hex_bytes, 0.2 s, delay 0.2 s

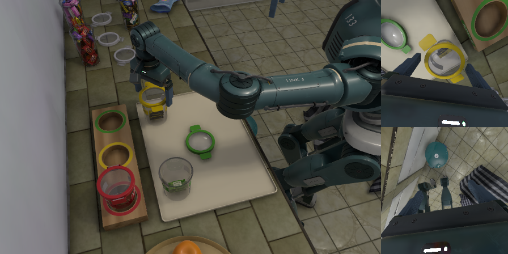R 321 578 1062, 0 100 0, 48 0 88, 110. L -116 658 678, 0 100 -1, -84 1 55, 110. Base. Camera 772, 0 77 64, 100 0 0

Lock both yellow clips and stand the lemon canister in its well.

8008008008008008000007E97F374F7F2853936010800800800
